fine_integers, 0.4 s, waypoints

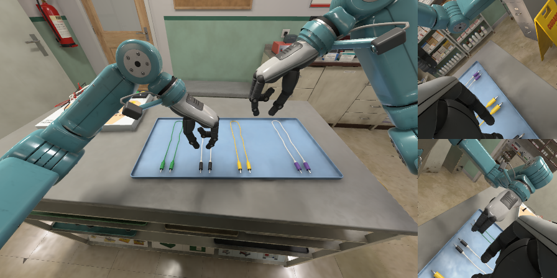R 491 -133 214, -2 -1 -100, 0 100 -1, 11, tips 15 29 125, 15 65 126, 6 44 74. L 462 17 126, 0 0 -100, 3 100 0, 6, tips 15 -31 124, 16 -62 125, 7 -43 74. Base. Head 0 43. Camera 201 0 391, 73 0 -68, 0 -100 0
49119,-13340,21360,-1,-31248,90,1064,1468,2896,12459,1507,6541,12604,608,4378,7443,46205,1672,12617,-467,-31386,34,649,1503,-3126,12431,1553,-6218,12540,657,-4331,7393,0,0,0,7,7512

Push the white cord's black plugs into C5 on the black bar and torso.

49138,-13316,21361,0,-31246,83,1075,1482,2904,12460,1500,6554,12596,602,4386,7463,48068,-461,7330,-869,-31442,-7,668,1507,-3137,12431,1541,-6254,12610,649,-4319,7367,1,7,0,30,7495
